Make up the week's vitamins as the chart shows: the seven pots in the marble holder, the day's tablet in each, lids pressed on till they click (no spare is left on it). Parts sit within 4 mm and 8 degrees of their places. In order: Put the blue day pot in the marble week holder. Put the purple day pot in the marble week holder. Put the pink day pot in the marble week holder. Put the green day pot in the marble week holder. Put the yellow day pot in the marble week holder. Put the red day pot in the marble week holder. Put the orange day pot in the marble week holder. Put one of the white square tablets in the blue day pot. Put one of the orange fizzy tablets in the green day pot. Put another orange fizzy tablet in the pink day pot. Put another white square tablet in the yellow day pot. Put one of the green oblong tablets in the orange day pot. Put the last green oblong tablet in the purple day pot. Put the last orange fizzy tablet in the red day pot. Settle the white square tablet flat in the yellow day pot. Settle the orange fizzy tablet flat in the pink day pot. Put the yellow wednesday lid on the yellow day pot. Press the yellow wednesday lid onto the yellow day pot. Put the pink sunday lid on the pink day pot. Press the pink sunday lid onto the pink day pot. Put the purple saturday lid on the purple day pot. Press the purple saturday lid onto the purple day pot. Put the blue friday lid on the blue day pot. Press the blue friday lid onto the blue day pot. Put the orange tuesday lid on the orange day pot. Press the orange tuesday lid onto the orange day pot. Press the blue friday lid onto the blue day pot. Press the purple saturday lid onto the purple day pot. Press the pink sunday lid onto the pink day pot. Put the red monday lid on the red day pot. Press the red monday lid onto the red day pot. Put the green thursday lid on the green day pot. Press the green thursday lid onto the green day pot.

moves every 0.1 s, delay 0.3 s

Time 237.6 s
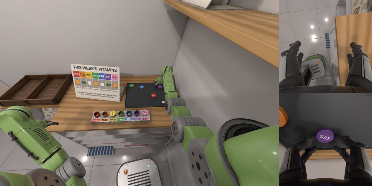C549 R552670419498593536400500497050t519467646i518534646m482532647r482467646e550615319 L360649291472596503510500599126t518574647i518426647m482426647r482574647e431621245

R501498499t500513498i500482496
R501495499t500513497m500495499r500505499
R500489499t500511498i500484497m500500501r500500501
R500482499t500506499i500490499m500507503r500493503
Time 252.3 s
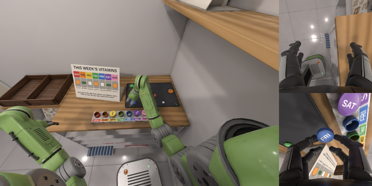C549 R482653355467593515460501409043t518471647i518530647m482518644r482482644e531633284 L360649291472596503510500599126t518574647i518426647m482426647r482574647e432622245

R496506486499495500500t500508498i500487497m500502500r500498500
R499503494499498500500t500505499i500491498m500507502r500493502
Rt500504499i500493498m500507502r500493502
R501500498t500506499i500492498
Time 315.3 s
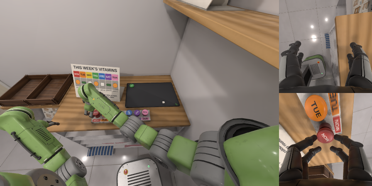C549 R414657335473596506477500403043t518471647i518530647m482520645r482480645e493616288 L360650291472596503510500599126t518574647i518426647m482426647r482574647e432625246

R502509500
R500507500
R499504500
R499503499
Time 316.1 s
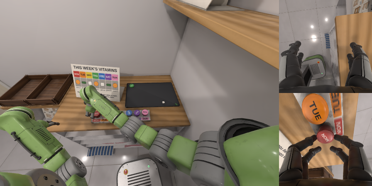C549 R414662336473596506478500402043t518471647i518530646m482520645r482480645e493617288 L360650291472596503510500599126t518574647i518426647m482426647r482574647e431625246

Rt500512497i500483496m500494498r500506498
Rt500509498i500487497m500496499r500504499
Rt500503499i500496499m500501500r500499500
Rt500499500i500501500m500505501r500495501
Rt500499500i500501500m500506501r500494501
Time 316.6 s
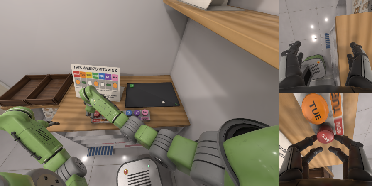C549 R414662336473596506478500402042t518471646i518530646m482515643r482485643e493617288 L360651291472596503510500599126t518574647i518426647m482426647r482574647e431625246

Rt500498500i500502500m500505501r500495501
Rt500498500i500502500m500504501r500496501
Rt500494500i500506500m500509501r500491501
Rt500493500i500507500m500515502r500485502
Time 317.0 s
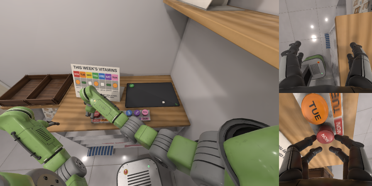C549 R414662335473596506478500402046t518469647i518531646m482518644r482482644e493617288 L360651291472596503510500599126t518574647i518426647m482426647r482574647e431625246

Rt500496500i500505500m500514502r500486502
Ri500501500m500510501r500490501
R501498500
R501492500m500503500
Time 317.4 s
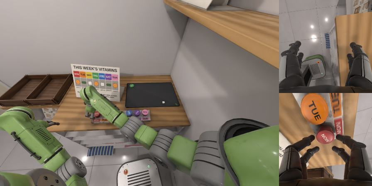C549 R414662335473596506478500402058t518463647i518537646m482529646r482471646e493617288 L360650291472596503510500599126t518574647i518426647m482426647r482574647e432625246

R502486500
R503484505r500499500
R504487511
R506492519
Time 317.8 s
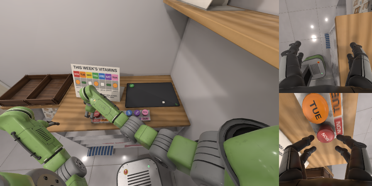C549 R414660336473596506478500402058t518463647i518537646m482536646r482464646e493617288 L360651291472596503510500599126t518574647i518426647m482426647r482574647e432625246

R507499521
R505508515
R503515506
R502517501
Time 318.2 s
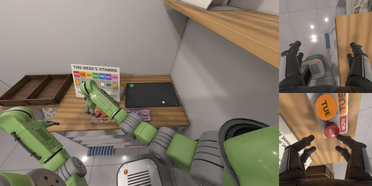C549 R416656342473596506478500402058t518463647i518537646m482537646r482463646e492613291 L360650291472596503510500599126t518574647i518426647m482426647r482574647e432625246

R502518499
R502521499i500499502
R502524500
R503524501i500500504
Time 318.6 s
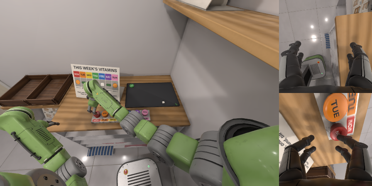C549 R416659345472596505478499402059t518463647i518538644m482537646r482463646e492612294 L360650291472596503510500599126t518574647i518426647m482426647r482574647e431625247

Ri500501506
Ri500501507
hold
R503521499i500500507
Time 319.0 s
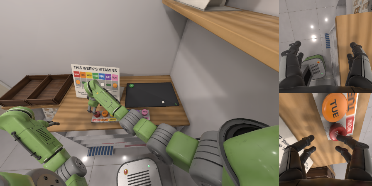C549 R415660346472596504478497402058t518463647i518537642m482537646r482463646e491611296 L360650292472596503510500599126t518574647i518426647m482426647r482574647e430625248

R503512499i500500507
R502501497
R499495486i500502505
R496494474
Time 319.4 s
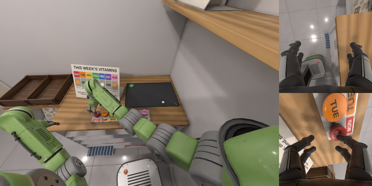C549 R415660346472596503478497402058t518463647i518536645m482537646r482463646e491611296 L360650292472596503510500599126t518574647i518426647m482426647r482574647e430625247

R496502473i500505501
R498511481i500501497
R500512491i500499496
R501507497
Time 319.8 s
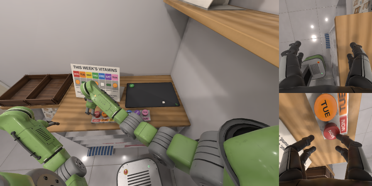C549 R415657338473596505478499402058t518463647i518537651m482537646r482463646e493613290 L360651291472596503510500599126t518574647i518426647m482426647r482574647e432624245

R501503500i500500498
hold
hold
hold
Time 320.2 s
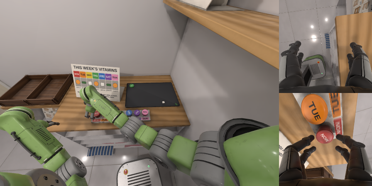C549 R414662335473596506478500402057t518463647i518536647m482537646r482463646e493617288 L360650291472596503510500599126t518574647i518426647m482426647r482574647e431625246

hold
hold
Rt500506500i500494500m500495500r500505500
Rt500511500i500489500m500489500r500511500
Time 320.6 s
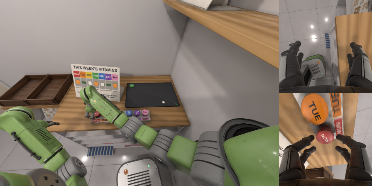C549 R414662335473596506478500402058t518463647i518537647m482537646r482463646e493617288 L360650291472596503510500599126t518574647i518426647m482426647r482574647e432625246

Rt500503500i500495500m500495500r500504500
Rt500507498i500490498m500489498r500511498
Rt500510497i500485496m500486496r500514496
Rt500512497i500484496m500485496r500515496
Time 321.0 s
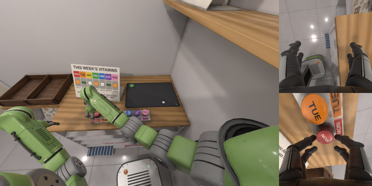C549 R414662335473596506478500402045t518470647i518531647m482531646r482469646e493617288 L360650291472596503510500599126t518574647i518426647m482426647r482574647e432625246

R501498499t500513497i500482495m500488497r500512497
R501497499t500514497i500481495
R501494499
R501492499t500513497
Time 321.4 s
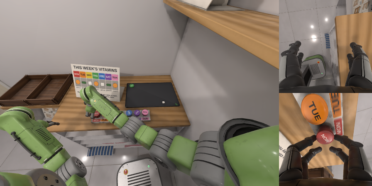C549 R414662335473596506478500402042t518471646i518529646m482517643r482483643e493617288 L360650291472596503510500599126t518574647i518426647m482426647r482574647e432625246

R501493499
R501495499t500512497i500482496m500501501r500499501
Ri500483496m500502501
Rt500511497i500484496r500498501
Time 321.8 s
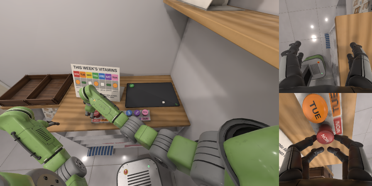C549 R414660335473596506478500402042t518471646i518529646m482512642r482488642e493616288 L360650291472596503510500599126t518574647i518426647m482426647r482574647e432625246

Rt500510498m500502501r500498501
Ri500485497m500502501r500498501
Rr500498501
Rt500510498
Rt500509498i500486497m500502500r500498500
R502500500i500487497m500503500r500498500
R502502500t500508498i500488497r500497500
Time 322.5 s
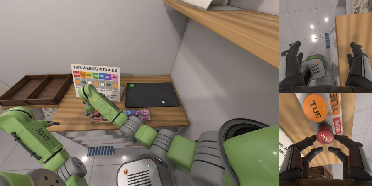C549 R414659335473596506478500402042t518471647i518529647m482515644r482485644e493616288 L360650291472596503510500599126t518574647i518426647m482426647r482574647e432625246

R502505499t500509498i500487497m500501500r500499500
R501506499t500511497i500484496m500498499r500502499
R501506499t500513497i500482495m500495499r500505499
Ri500481495r500505499
Rt500512497i500482495
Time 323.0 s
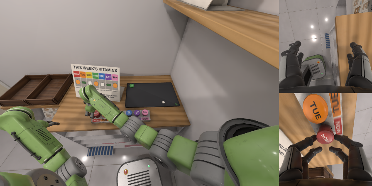C549 R414661335473596506478500402043t518471647i518529647m482517644r482483644e493617288 L360650291472596503510500599126t518574647i518426647m482426647r482574647e432625246

Rt500511497i500484496m500501500r500499500
Rt500509498i500486497m500504501r500496501
Rt500508498i500488497m500505502r500495502
hold
Rt500505499i500493498m500501500r500499500
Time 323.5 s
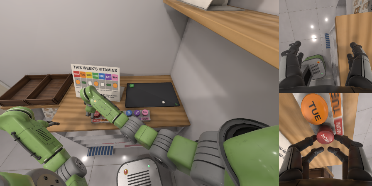C549 R414662335473596506478500402042t518471647i518529647m482513643r482487643e493617288 L360650291472596503510500599126t518574647i518426647m482426647r482574647e432625246

Rt500501500i500499500m500498499r500502499
Rt500499500i500501500m500498499r500502499
Rt500499500i500501500m500500499r500500499
Rt500498500i500502500m500502500r500498500
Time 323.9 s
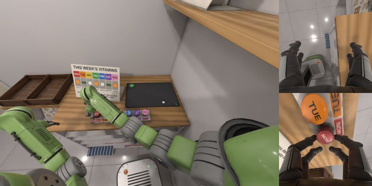C549 R414662335473596506478500402043t518471647i518530647m482517644r482483644e493617288 L360651291472596503510500599126t518574647i518426647m482426647r482574647e432625246

Rt500498500i500502500m500503500r500497500
Rt500493500i500507500m500513502r500487502
Rt500493500m500517503r500483503
Rt500496500i500504500m500516503r500484503
Ri500501500
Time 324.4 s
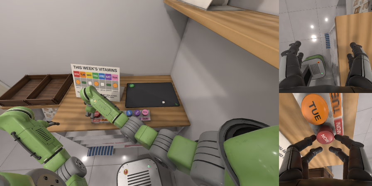C549 R414662335473596506478500402048t518468647i518532647m482517643r482483643e493617288 L360650291472596503510500599126t518574647i518426647m482426647r482574647e432625246

Rt500501500m500505501r500495501
hold
R501495499r500498500
R503485500
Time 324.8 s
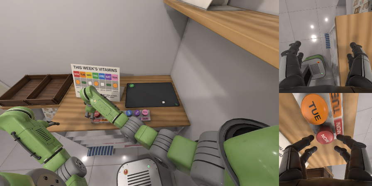C549 R414662335473596506478500402059t518462647i518537647m482533646r482467646e493617288 L360650291472596503510500599126t518574647i518426647m482426647r482574647e432625246

R509477504500502500500
R523479513500506501500
R536485520500509501500
R546493524500511501500
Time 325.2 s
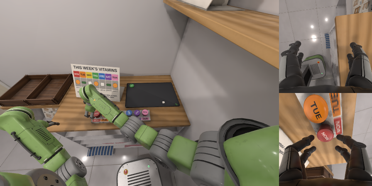C549 R415658336473596506478500403059t518463647i518537647m482536647r482463647e493616288 L360651291472596503510500599126t518574647i518426647m482426647r482574647e432625246

R550497524500511501500
R551500522500512501500
R552500522501512500500
R552500523501512500500
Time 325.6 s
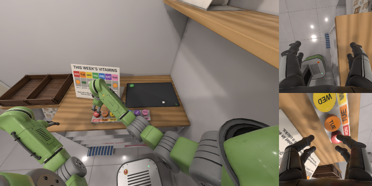C549 R430653344472596510465500406059t518463647i518537647m482536647r482463647e500620290 L360650291472596503510500599126t518574647i518426647m482426647r482574647e431625246

R551499525501512500500
R549500526500512501500
R548500530500512501500
R544499534501511500500
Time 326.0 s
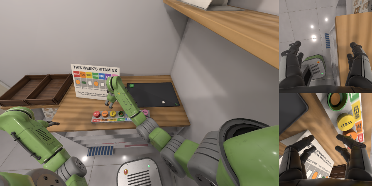C549 R451653354473595516449500414059t518463647i518537647m482536647r482463647e512626290 L360650291472596503510500599126t518574647i518426647m482426647r482574647e431625246

R539499539501511500500
R532500543501512500500
R525499547501512501500
R518499550502512501500
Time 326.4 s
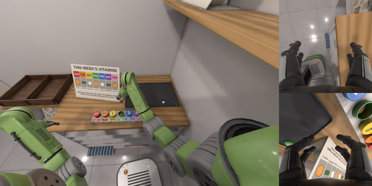C549 R470653368475595521436500423059t518463647i518537647m482536647r482463647e520627294 L360650291472596503510500599126t518574647i518426647m482426647r482574647e431625246

R511500552502512501500
R505504551502513501500
R502510542502512501500
R501519524502508500500
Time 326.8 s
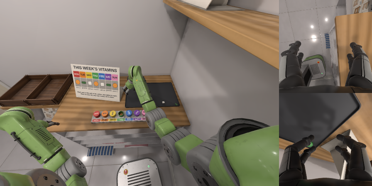C549 R479653389478594526423500436059t518463647i518537647m482536647r482463647e522622304 L360650291472596503510500599126t518574647i518426647m482426647r482574647e431625246

R500521508502504500500
R500513500
R500504498
hold
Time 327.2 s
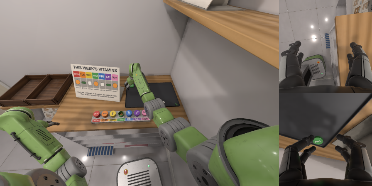C549 R481660403482594529415500447059t518463647i518537647m482536647r482463647e521613314 L360651291472596503510500599126t518574647i518426647m482426647r482574647e431625245

hold
hold
B502500500
B511499500
B523497500
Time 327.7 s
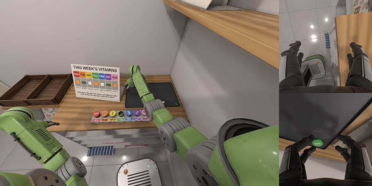C549 R480662404482594530415500447059t518463647i518537647m482536647r482463647e521614314 L360650291472596503510500599126t518574647i518426647m482426647r482574647e431625246

B533495500
B537495500
B534496500
B524497500
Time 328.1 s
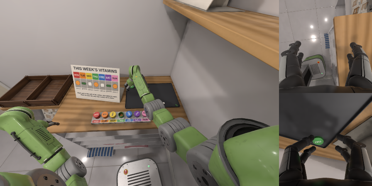C549 R480661405481593531415501447059t518463647i518537647m482536647r482463647e520614316 L360650292472596503510499599126t518574647i518426647m482426647r482574647e431625249

B510499500
hold
hold
hold
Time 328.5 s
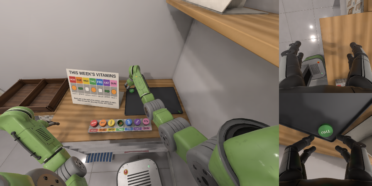C550 R480663402482594529415500447059t518463647i518537647m482536647r482463647e521614310 L360651290472596502510501599126t518574647i518426647m482426647r482574647e431624242

hold
hold
hold
hold
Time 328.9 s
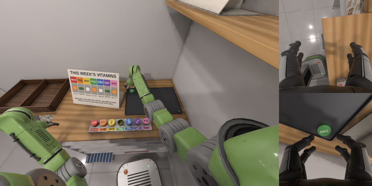C549 R480661404481593531415501447059t518463647i518537647m482536647r482463647e520615315 L360650291472596503510499600126t518574647i518426647m482426647r482574647e431625247

hold
hold
hold
R501503500500503500500
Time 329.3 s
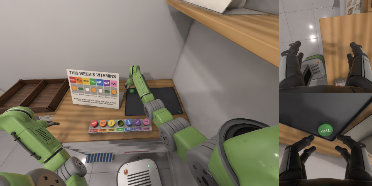C550 R480662403482594530415500447059t518463647i518537647m482536647r482463647e521614312 L360651291472596502510500599126t518574647i518426647m482426647r482574647e431624245

R501507501500506500500
R501509501500508501500
R501510500501509501500
R500514500501506500500
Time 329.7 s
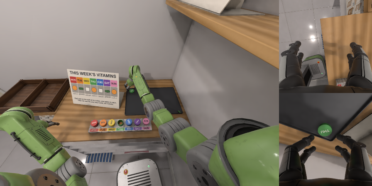C549 R480662404482593531414500449059t518463647i518537647m482536647r482463647e520614314 L360650291472596503510500599126t518574647i518426647m482426647r482574647e431625246

R500517501
R500513501500501500500
R501507500
hold
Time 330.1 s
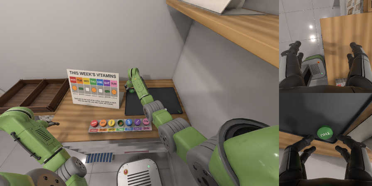C549 R480666404485593533409500458059t518463647i518537647m482536647r482463647e520616312 L360650291472596503510500599126t518574647i518426647m482426647r482574647e431625245

R501501499
hold
hold
hold
